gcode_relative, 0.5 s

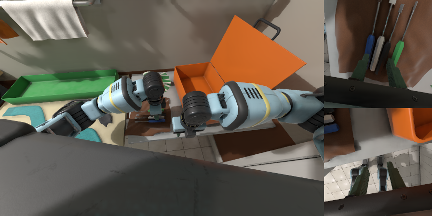R 354 -57 851, 1 -1 -100, 25 -97 1, 39. L 446 84 821, 0 -1 -100, 97 23 0, 38. Base. Head 9 57. Camera 179 11 1307, 53 9 -84, 16 -99 0

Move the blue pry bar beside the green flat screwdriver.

T2 G91 G1 X-1.4 Y3.4 Z25.7 A0.0 B0.0 C0.0 S41.5
